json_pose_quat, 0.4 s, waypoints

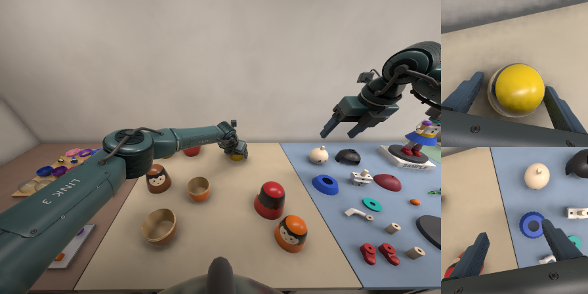R 507 -362 1024, 35 -1 -94, -1 -100 0, 75. L 668 -77 822, 49 -29 -82, -50 -87 1, 85. Base. Head 0 36. Camera 117 0 1256, 81 0 -59, 0 -100 0
{"right": {"position": [0.507, -0.362, 1.024], "rotation": [0.003, 0.984, -0.004, 0.176], "gripper": 0.075}, "left": {"position": [0.668, -0.077, 0.822], "rotation": [0.080, 0.923, -0.245, 0.287], "gripper": 0.085}, "base": [0.000, 0.000, 0.000], "head": [0.000, 0.628]}

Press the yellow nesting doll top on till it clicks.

{"right": {"position": [0.507, -0.363, 1.024]}, "left": {"position": [0.667, -0.077, 0.822], "rotation": [0.076, 0.923, -0.246, 0.286], "gripper": 0.058}}
